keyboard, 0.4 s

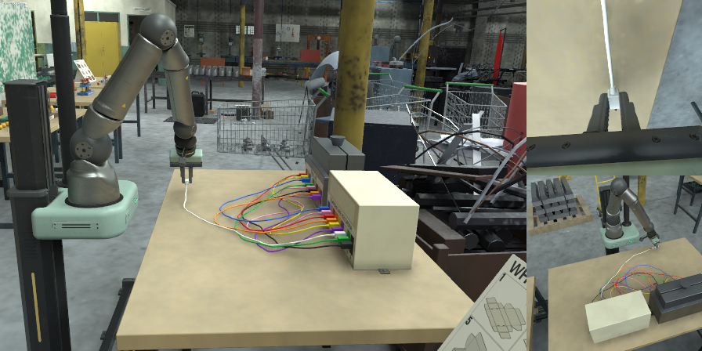R -260 487 1665, -4 92 38, -99 0 -11, 14. Base. Camera 533, 1 27 96, 100 -3 0

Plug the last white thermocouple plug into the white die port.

> d71 r40 s6 e18 x14
